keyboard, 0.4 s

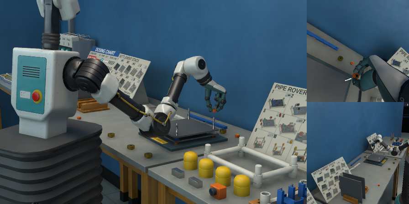R 262 471 1943, 0 100 0, 91 0 41, 13, tips 16 31 124, 24 59 126, 7 59 125, -10 43 56, -22 42 51. Base. Camera 615, 0 22 98, 100 0 0

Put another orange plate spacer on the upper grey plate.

> d1 f28 s1 x13
